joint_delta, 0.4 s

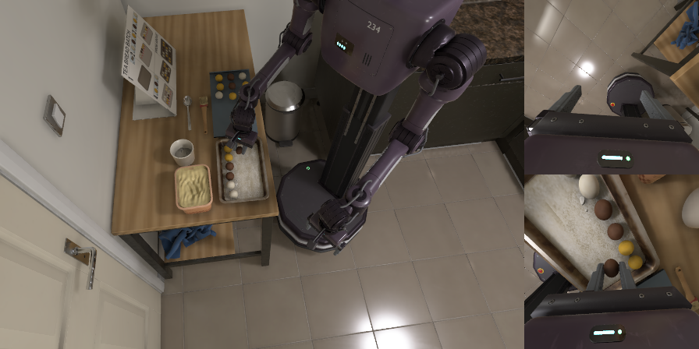R joints -15 15 -7 97 -26 -74 12, 369 -240 866, 9 -8 -99, 41 -90 12, 27. L joints -5 -1 6 97 -18 -92 11, 423 240 925, 0 0 -100, 0 -100 0, 110. Torso joints 945. Base. Camera 824 370 2014, -34 -35 -87, -73 68 1

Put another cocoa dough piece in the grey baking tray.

R630411439398550425541498 L499499501501500500499500 B500500500
